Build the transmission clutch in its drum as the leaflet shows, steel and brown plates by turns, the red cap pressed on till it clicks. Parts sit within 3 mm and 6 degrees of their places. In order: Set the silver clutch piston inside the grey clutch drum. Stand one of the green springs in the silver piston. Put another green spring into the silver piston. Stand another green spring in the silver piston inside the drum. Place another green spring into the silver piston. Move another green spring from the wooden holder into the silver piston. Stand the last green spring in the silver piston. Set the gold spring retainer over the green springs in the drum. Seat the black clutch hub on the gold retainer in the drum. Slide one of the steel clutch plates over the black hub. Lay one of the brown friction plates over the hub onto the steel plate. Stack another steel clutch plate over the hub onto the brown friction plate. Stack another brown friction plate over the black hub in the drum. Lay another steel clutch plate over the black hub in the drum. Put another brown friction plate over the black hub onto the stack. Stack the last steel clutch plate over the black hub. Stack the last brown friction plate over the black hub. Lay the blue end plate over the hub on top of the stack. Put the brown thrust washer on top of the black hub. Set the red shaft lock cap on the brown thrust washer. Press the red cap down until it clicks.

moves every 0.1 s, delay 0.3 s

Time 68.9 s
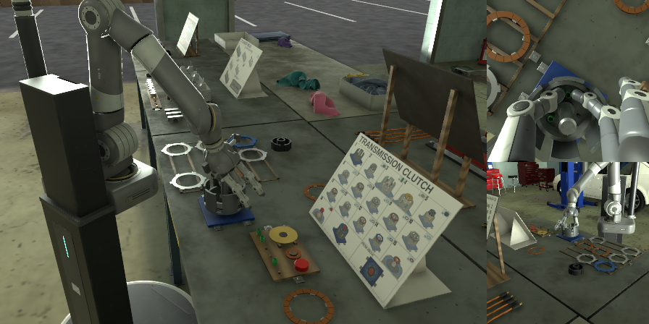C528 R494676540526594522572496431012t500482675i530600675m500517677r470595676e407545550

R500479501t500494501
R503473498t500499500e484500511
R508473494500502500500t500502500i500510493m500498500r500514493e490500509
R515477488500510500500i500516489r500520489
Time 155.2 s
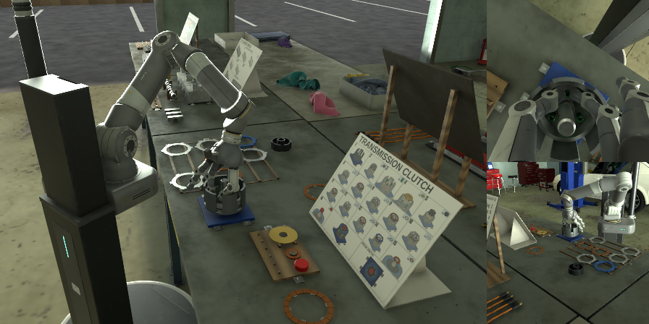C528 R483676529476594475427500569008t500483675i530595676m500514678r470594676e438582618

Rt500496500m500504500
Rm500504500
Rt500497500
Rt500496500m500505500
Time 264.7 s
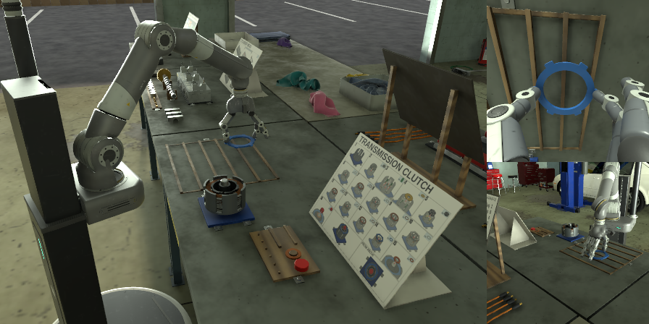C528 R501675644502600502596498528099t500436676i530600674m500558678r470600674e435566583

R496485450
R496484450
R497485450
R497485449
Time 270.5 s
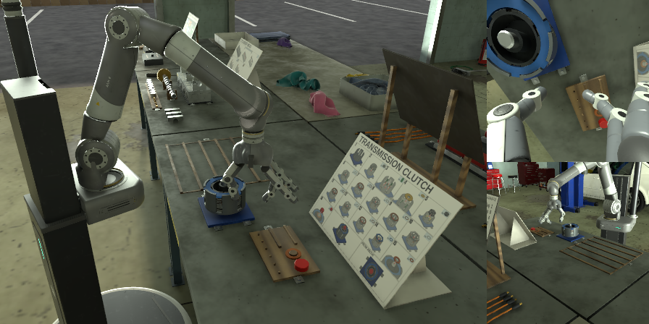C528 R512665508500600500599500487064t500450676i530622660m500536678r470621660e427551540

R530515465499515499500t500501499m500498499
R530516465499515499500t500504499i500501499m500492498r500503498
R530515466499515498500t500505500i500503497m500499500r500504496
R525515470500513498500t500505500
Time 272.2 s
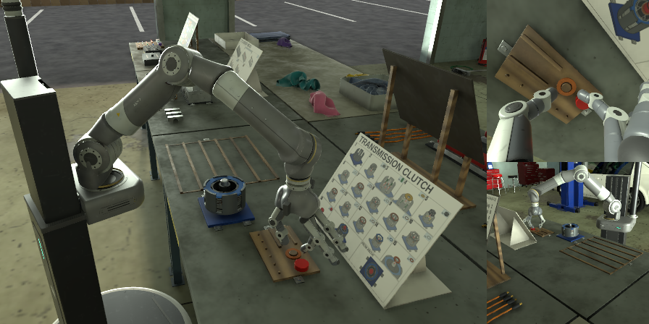C528 R538682476501600499583498445036t500469676i530625657m500528678r470625657e462576529

hold
R500501500
hold
Rt500504500m500496500
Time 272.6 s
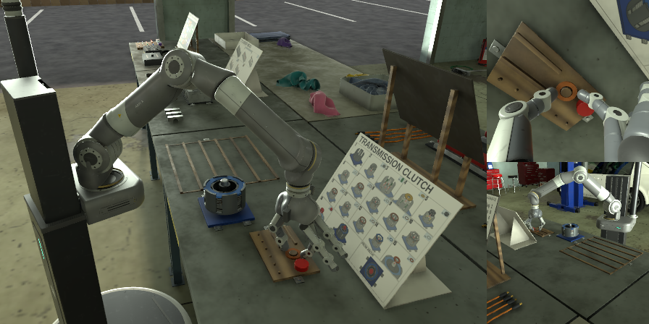C528 R538686476501600499583498445036t500469676i530625657m500528678r470625657e464577529

Rt500512500m500488500
Rt500501500m500498500
Rt500505499i500497503m500494498r500496503
Rt500508498i500493506m500488496r500493506
Rt500509497i500493506m500487496r500493506
R500500500t500508498i500492506r500492506
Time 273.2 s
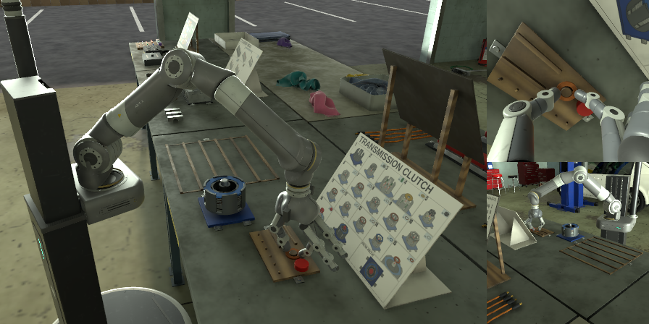C528 R539686476501600499583498445026t500474676i530625657m500523678r470625657e464577529

R500495500i500492506r500492506
R499489500i500492506r500492506
R498485501i500492505r500492505
R497485504i500492505r500492505
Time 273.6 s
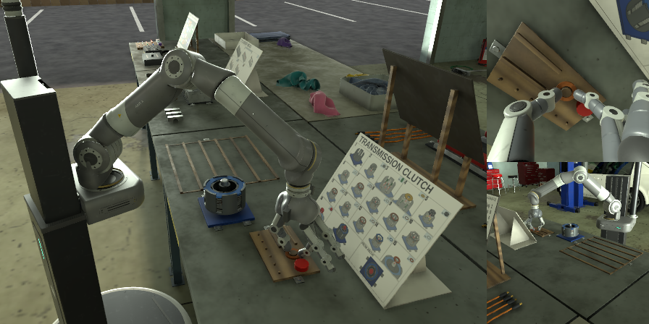C528 R539686476501600499583499445020t500477675i530616664m500520677r470615665e464577529

R492484511i500492505r500492505
R484481519i500492504r500492504
R475480528
R471481533
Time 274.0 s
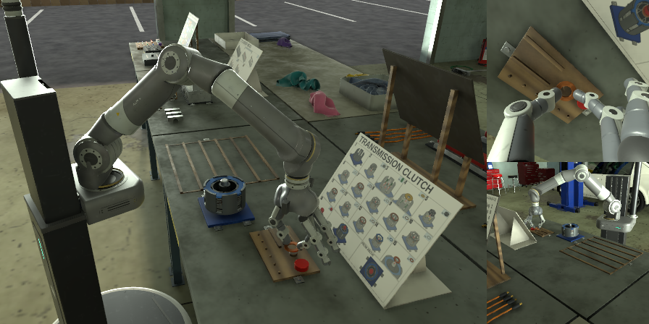C528 R537679477502600499583498445020t500477675i530606671m500520677r470605671e461574530

R469482535i500495502r500496502
R468482536
R468482536
R469482535
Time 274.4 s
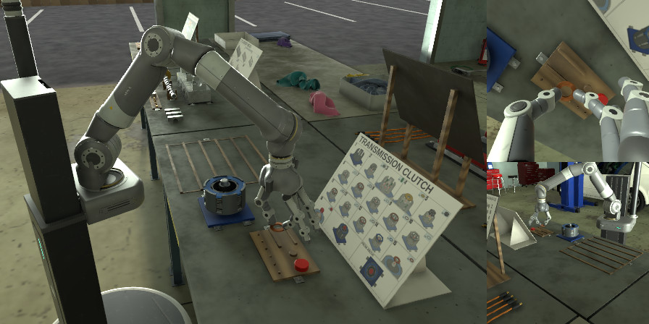C528 R527671490502600499583497445020t500477675i530599675m500520677r470598675e450564537

R469483536
R468483536
R468485536
R467487537
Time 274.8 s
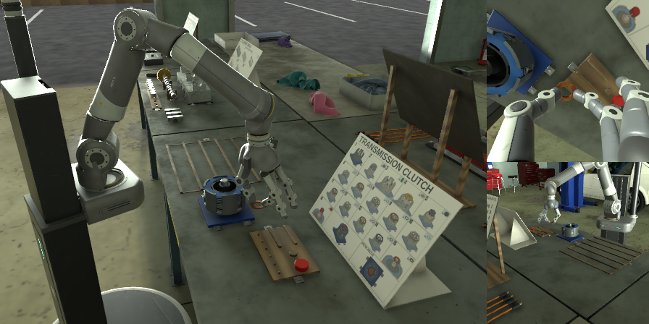C528 R513663506503600498583497445020t500477675i530595676m500520677r470595676e432553542

R467491538
R468496536
R475502529
R483506520
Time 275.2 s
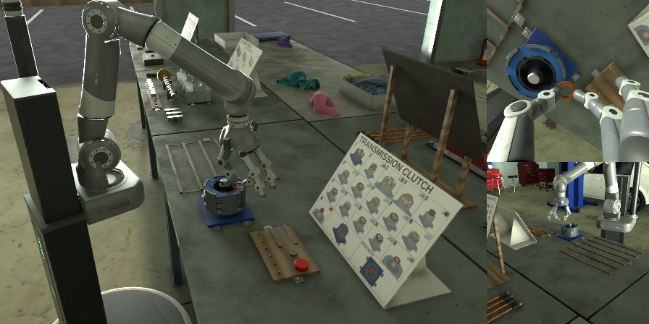C528 R499657523503600499583497445020t500477675i530595676m500520677r470595676e412547541

R492505510
hold
hold
hold
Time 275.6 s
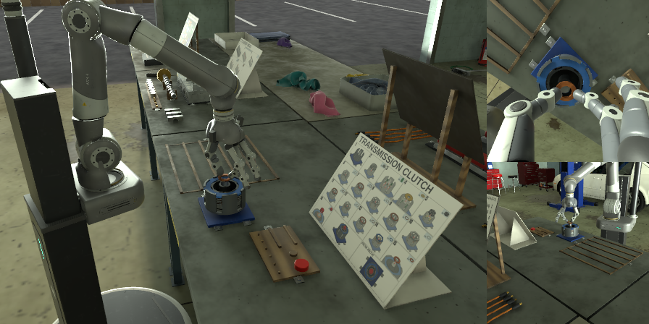C528 R490658534502600498583498445020t500477675i530595676m500520677r470595676e400545537

R501501499503500502500
R502501498506500503500
hold
hold
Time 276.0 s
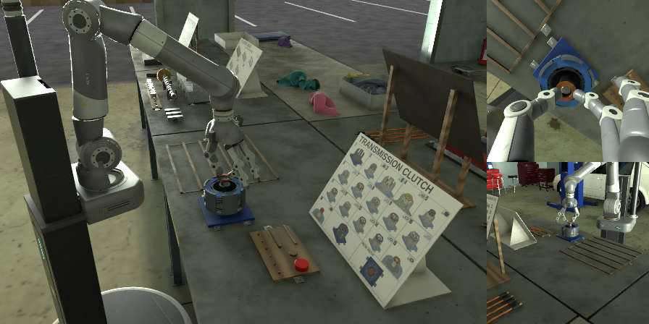C528 R489658535501600499583499445020t500477675i530595676m500520677r470595676e400545537

R499500501
R500502500
R500504500
R500506500
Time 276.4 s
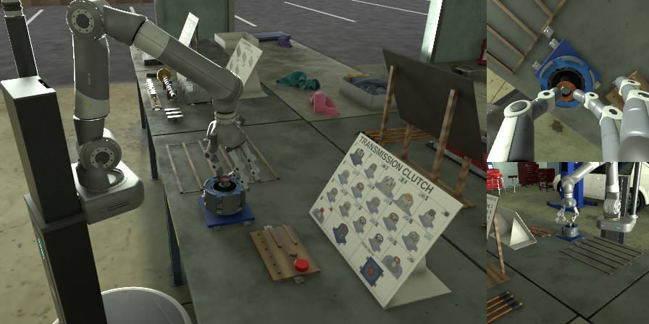C528 R490659534499600504583503445020t500477675i530595676m500520677r470595676e403545538

R500506500
R500506500
hold
hold
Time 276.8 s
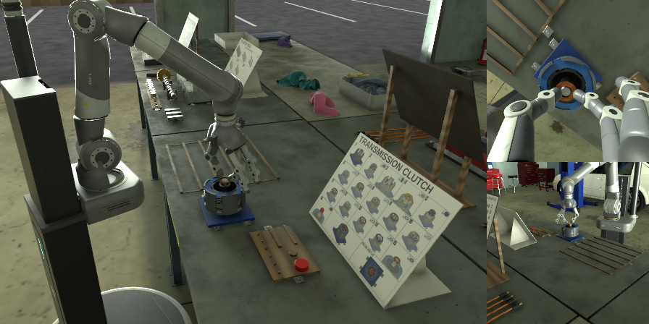C528 R490661534499600504583503445020t500477675i530595676m500520677r470595676e403545539

hold
Rt500505498i500503499m500492497r500502499
Rt500497499i500514493m500502499r500514492
Rt500489500i500517491m500512500r500522487
Rt500486501i500520487m500515501r500521486
Rt500486501i500515489m500513501r500515489
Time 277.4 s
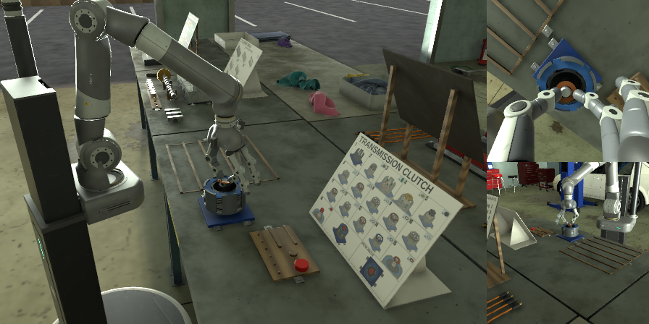C528 R490662534499600504583503445020t500477675i530595676m500520677r470595676e404546539

Rt500492501i500512490r500510492
Rt500497500
hold
R502495497
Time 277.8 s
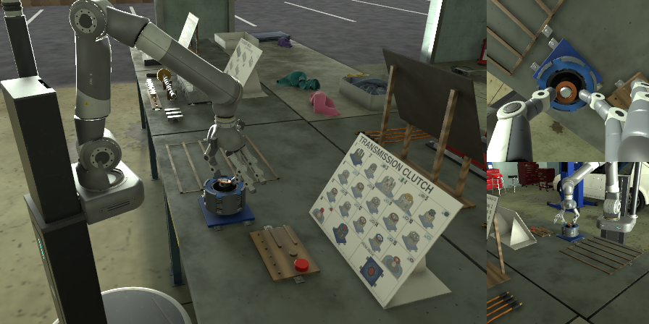C528 R490662534499600504583503445045t500465676i530617663m500533678r470619662e404546539

R507485491500501500500
R515484480500502500500
R524490468500503500500
R531499461499503500500
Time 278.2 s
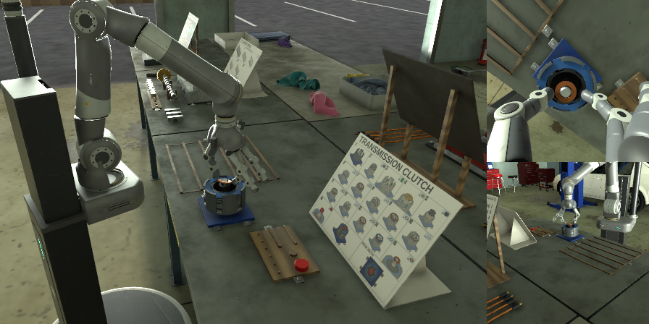C528 R490661534499600504583503445050t500462676i530624657m500536678r470625657e404546539

R533506458499503500500
R531511458499503499500
R531513459499503499500
R531515459499503499500
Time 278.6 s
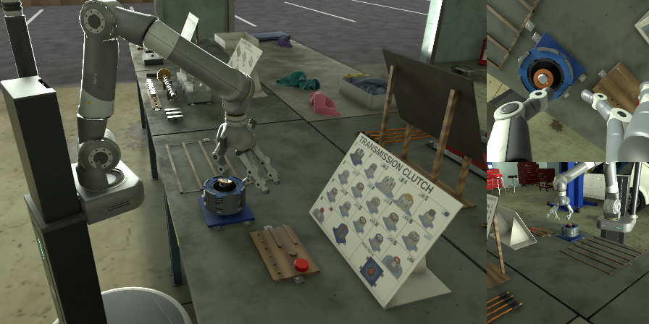C528 R500656521499600504581503441051t500462676i530624657m500536678r470625657e413547541

R531516460499503499500
R530517460498503499500
R530517459
R531517460499503498500
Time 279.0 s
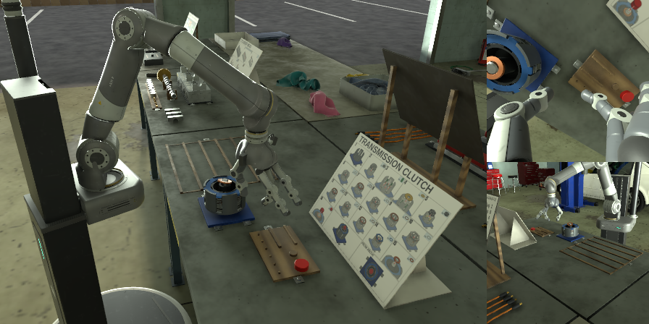C528 R513662502499600503578503438051t500462676i530624657m500536678r470625657e433554542

R531517460499504498500
R531517460499503499500
R530517461499503499500
R526518466
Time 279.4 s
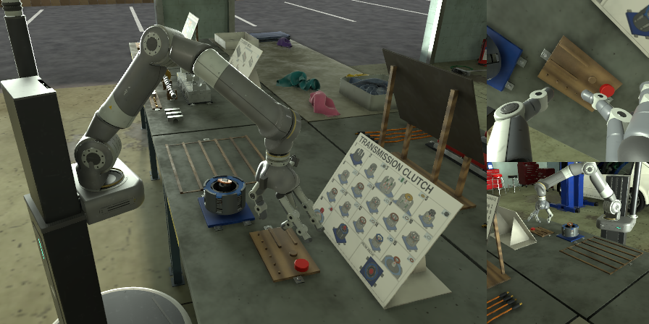C528 R526669484499600502576502435051t500462676i530624657m500536678r470625657e451565536

R519517475499502498500
R512512485
R505505494
R501501500499500499500
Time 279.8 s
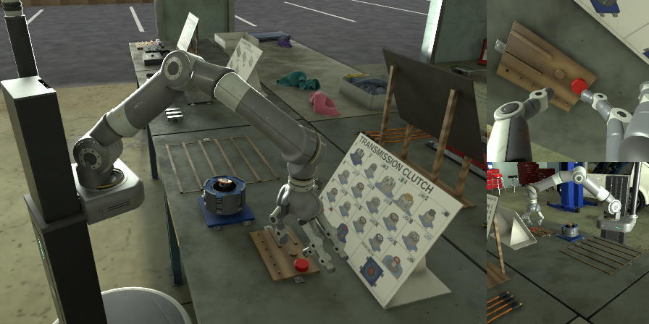C528 R539677467499600501573502432051t500462676i530624657m500536678r470625657e465580525

hold
hold
hold
R500505500
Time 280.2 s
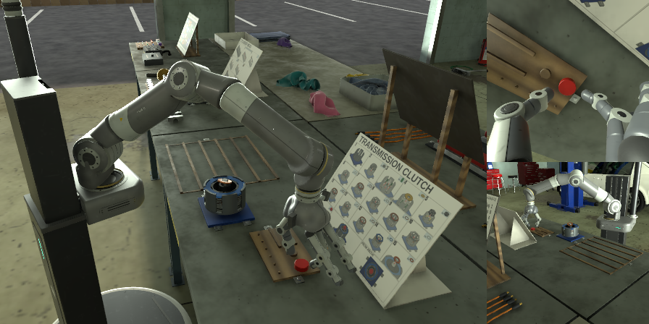C528 R542681462500600500572500431051t500462676i530624657m500536678r470625657e468584522

R501510501
R501511501
R501508500
R500506500
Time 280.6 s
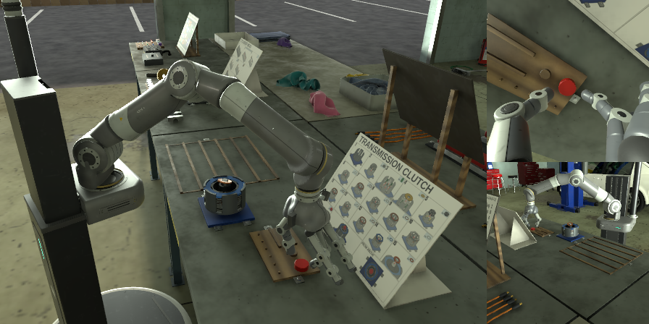C528 R542681463500600500572500431051t500462676i530624657m500536678r470625657e468584522

R500505500
R500503501
hold
hold
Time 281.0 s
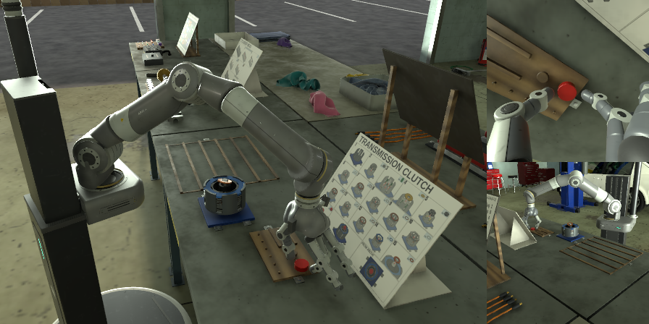C528 R542685463500600500572500431051t500462676i530624657m500536678r470625657e469585522

hold
Rt500508500m500492500
Rt500512500m500489500
Rt500501500m500499500
Rt500504499i500498502m500495499r500498501
Rt500508498i500495505m500488497r500495504
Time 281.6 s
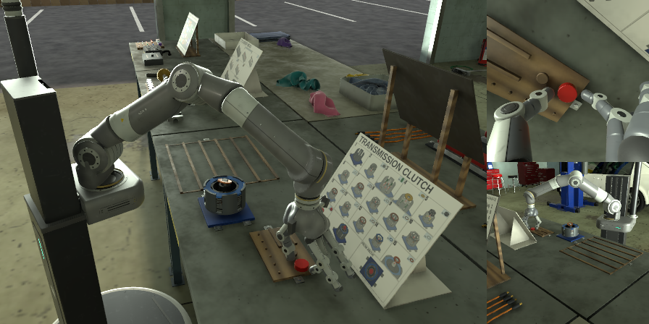C528 R542686463500600500572500431048t500463676i530624657m500534678r470625657e469585522

Rt500513497i500493506m500481495r500493506
Ri500492506m500484495r500492506
Rt500512497i500492506r500492506
R500497500i500492506m500484495r500492506
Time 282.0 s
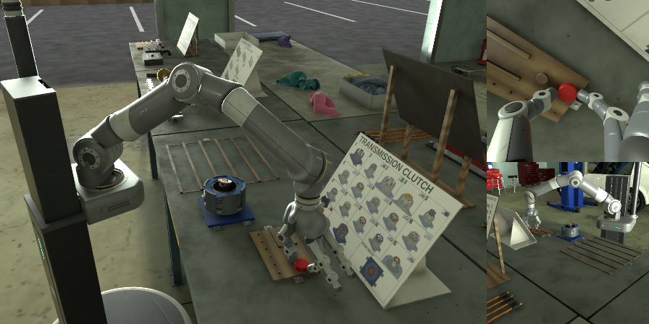C528 R542686463500600500572500431034t500470675i530623659m500527677r470622659e469585522

R500491500i500492505r500492505
R500486500i500492505r500492505
R499484501i500492505r500492505
R496484505i500492505r500492505
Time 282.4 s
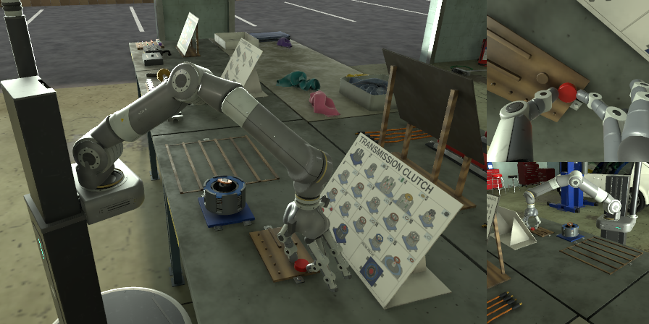C528 R542686463500600500572500431032t500471675i530613667m500526677r470613666e469585522

R491484511i500493504r500492504
R483484521
R475483531
R471483537i500498500r500497501
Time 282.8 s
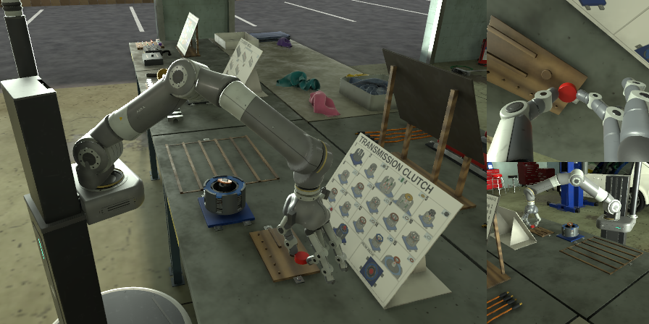C528 R541679464500600500572500431032t500471676i530603673m500526677r470603673e467582523

R470484539
R469485539i500498501r500498501
R469485540
R469484540
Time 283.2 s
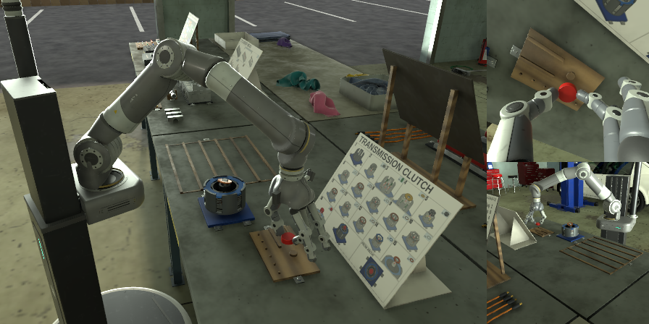C528 R532672477501600500572499431032t500471676i530598675m500526677r470597675e457569532

R469485539
R469486539
R469486540
R469487540
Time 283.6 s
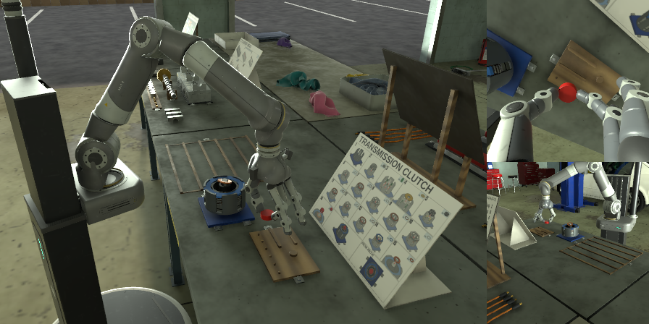C528 R519665494501600500572499431032t500471676i530596676m500526677r470595676e440557541

R468489540
R468492541
R468495541
R472500535
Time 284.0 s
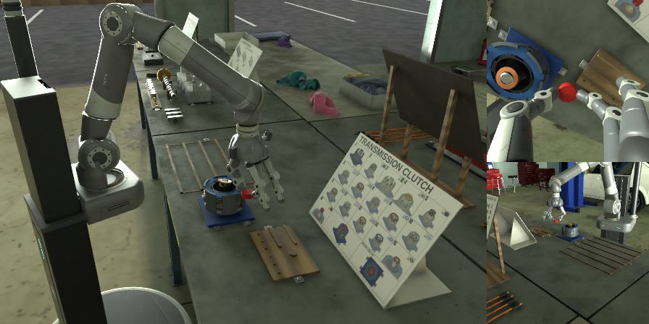C528 R505659512501600500572499431032t500471676i530596676m500526677r470595676e420549543

R480505526
R488506516
R495503507
hold
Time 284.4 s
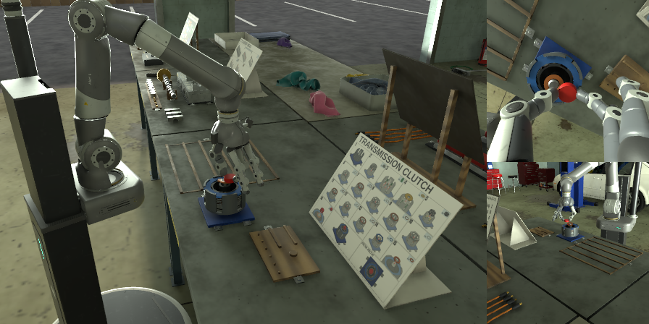C528 R492657530501600500572499431032t500471676i530596676m500526677r470595676e402545538

hold
hold
R501501501500500501500
R501501501500500503500
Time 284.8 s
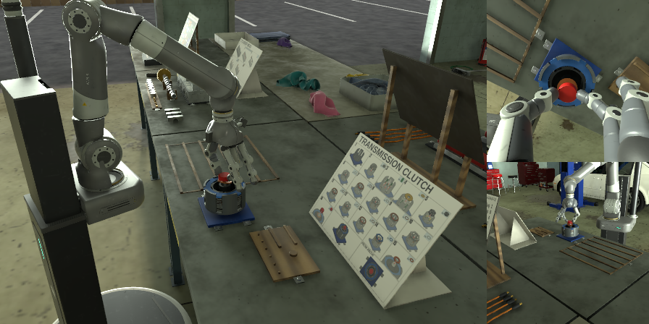C528 R489659534500600500572500431032t500471676i530596676m500526677r470595676e400545537

R501501501
hold
R499500500
R500502500
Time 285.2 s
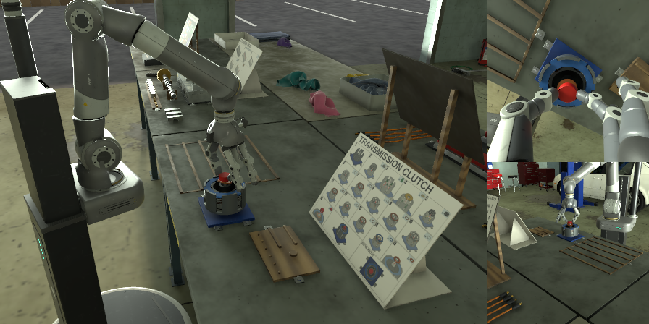C528 R489659535498600500572501431032t500471676i530596676m500526677r470595676e402545538

R500504500
R500506500
R500506500
R500506500
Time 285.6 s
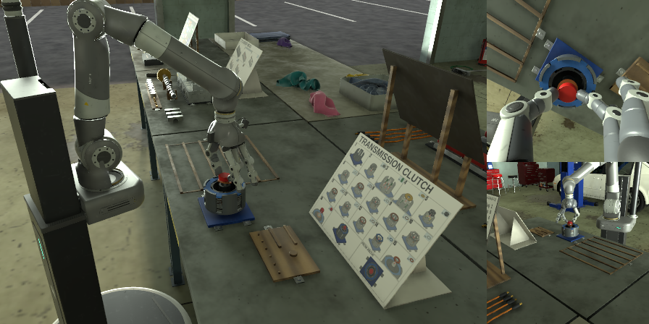C528 R489660535498600500572502431032t500471676i530596676m500526677r470595676e403545539

hold
R500501500
hold
hold
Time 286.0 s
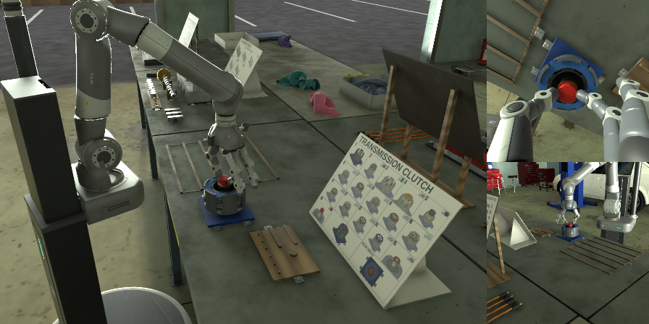C528 R489662535497600500572502431032t500471676i530596676m500526677r470595676e404546540

Rt500509498i500499500m500488497
Rt500503499i500499500m500496499
Rt500499500i500501500m500501500
Rt500498500i500501500m500502500
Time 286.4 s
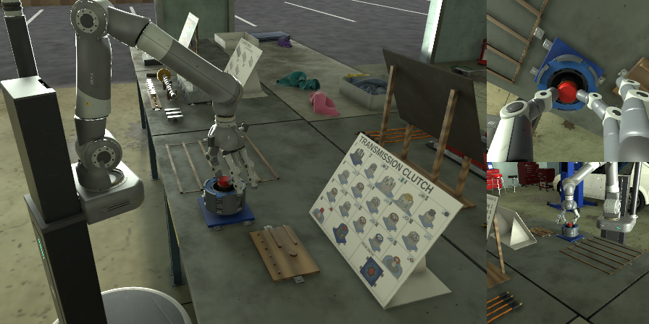C528 R489662535498600500572502431032t500471676i530596676m500526677r470595676e404546540

Rt500497500m500503500
Rt500497500
hold
Rt500498500i500512493m500502500r500512494
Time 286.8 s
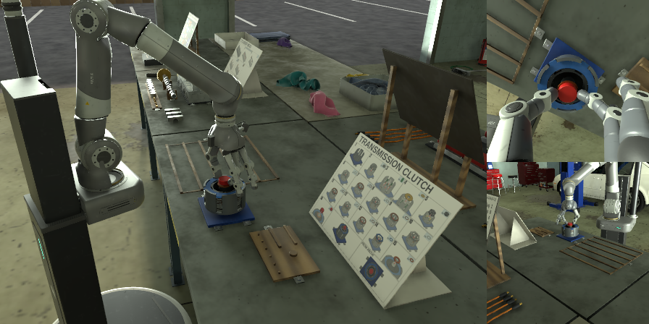C528 R489662535498600500572502431035t500469676i530596676m500528678r470595676e404546540

Ri500520488m500502500r500517491
Ri500520487r500520488
R500499500t500499500i500515489m500501500r500516489
R499498500500500498500i500510492r500512490
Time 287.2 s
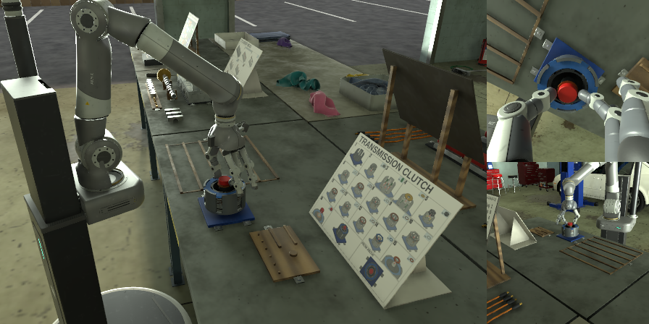C528 R489662535498600500572502431041t500467676i530599675m500530678r470597675e404546540

R499497500r500508493
R499495500500500499500i500504497
R500493500
R500493500
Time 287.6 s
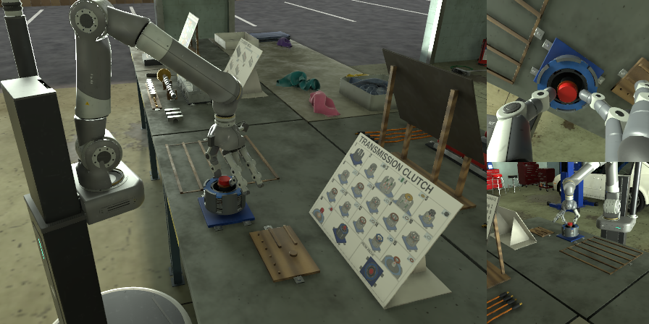C528 R489662535499600500572501431043t500466676i530621660m500532678r470619661e403545539

R500494500r500501499
Ri500501499
hold
hold
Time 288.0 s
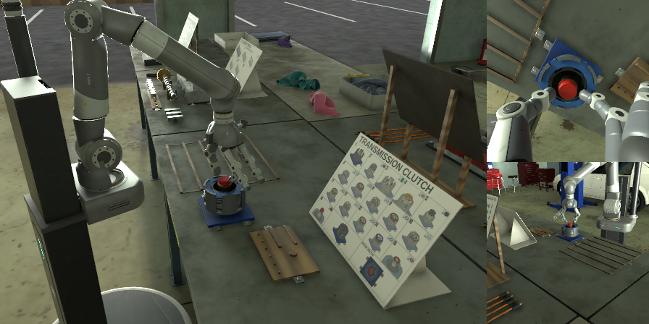C528 R489659535500600500572500431043t500465676i530624658m500532678r470624657e401545538

Rt500508500m500492500
Rt500512500m500489500
Rt500512500m500489500
Rt500503499i500501499m500496499r500499501
Rt500503500m500498500r500501500
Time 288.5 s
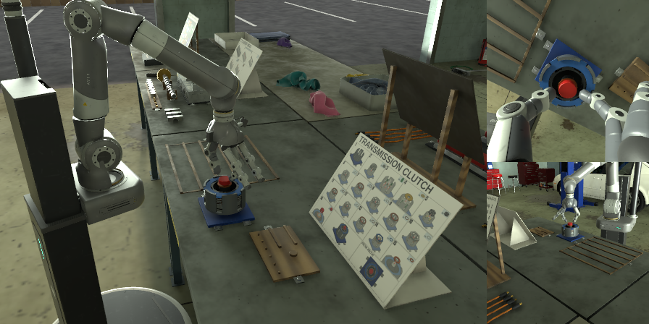C528 R489659535500600500572500431040t500467676i530623658m500530678r470625657e401545538

Rt500502499m500497499r500500501
Rt500506499i500499501m500492498r500495505
Rt500501500i500502498m500499500r500499501
Rt500504499i500501499m500496499r500499501
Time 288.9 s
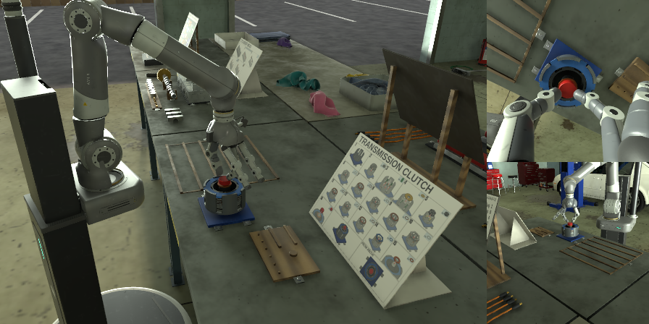C528 R489659535500600500572500431022t500476675i530623659m500521677r470625657e401545538

Rt500499501i500503497m500503502r500503497
hold
R500501500i500504496
R500503500i500504496r500504497
R500505500
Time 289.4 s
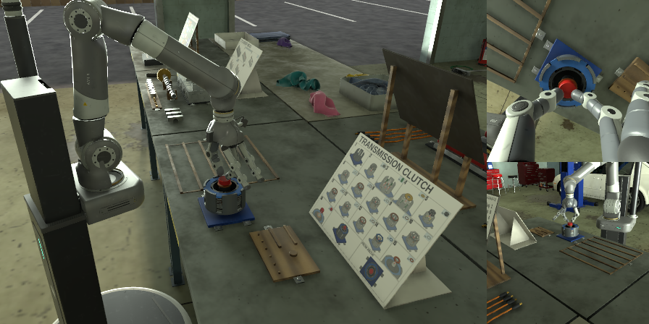C528 R489659535500600500572500431015t500479675i530622660m500517677r470623659e401545538

R500506500i500503497m500501500r500502498
R500509500
R499509500
R499509501
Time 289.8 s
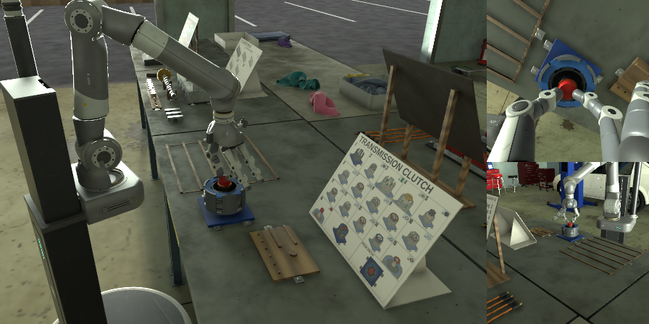C528 R489660535500600500572500431017t500478676i530622660m500518677r470625657e401545538

Rt500503499m500501501r500499501
Rt500506498i500501499m500495499r500495504
R499508501t500509497i500497503m500490498r500493506
Rt500510497i500493505m500489498r500492506
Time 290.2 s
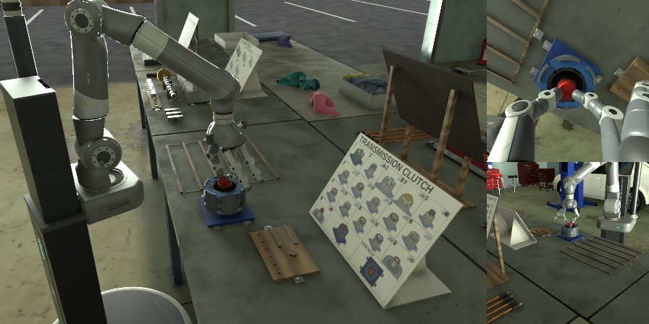C528 R489660534501600500572499431017t500478676i530621660m500518676r470625657e402545538

Ri500492506r500492506
R500504500t500506498i500496503m500496499r500496503
R501498499t500496500i500504497m500509502r500503498
R501494498t500486501i500510492m500520504r500509493
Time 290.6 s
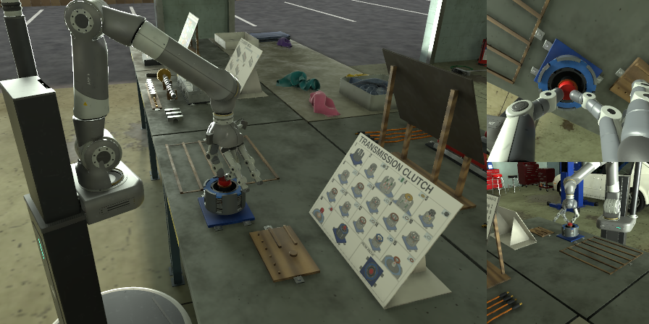C528 R489660535500600500572500431007t500481675i530615665m500511674r470617663e402545538

R500494499t500482502i500510492m500522504r500509492
Ri500508493
Rr500503497
hold
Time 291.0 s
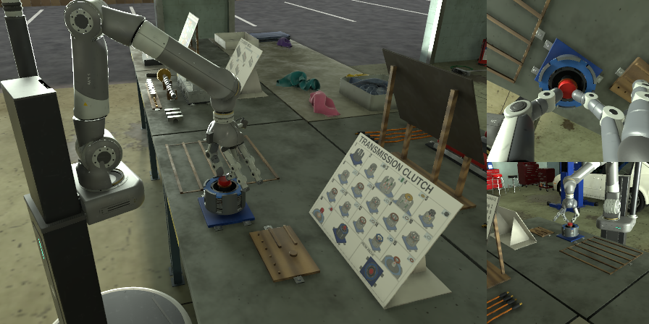C528 R489659534500600500572500431024t500475675i530619662m500522676r470620661e401545538

hold
R500502501
R500505500i500503497
R500507500
R500507500
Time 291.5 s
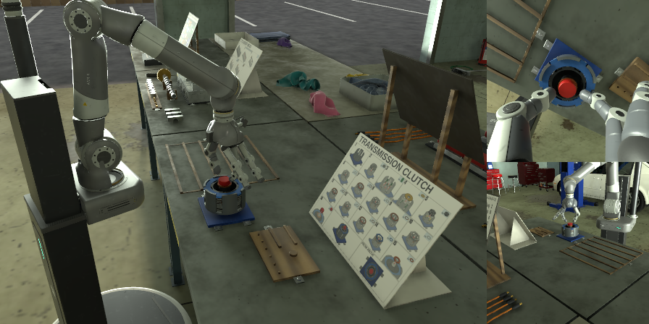C528 R489659535500600500572500431044t500465676i530623659m500533678r470624657e401545538

R500507500
R500507500
R500505500
hold
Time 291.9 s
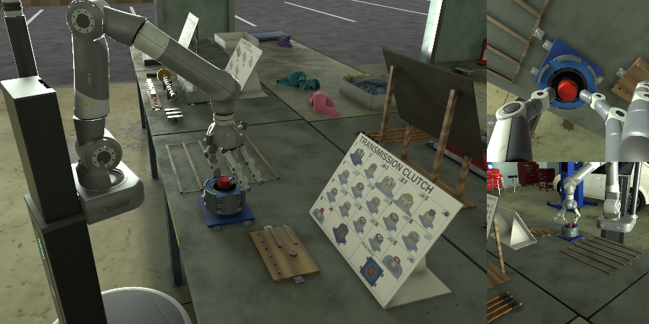C528 R489661535500600500572500431044t500465676i530622659m500533678r470624657e402545538

hold
hold
Rt500505500i500502498m500496500
hold
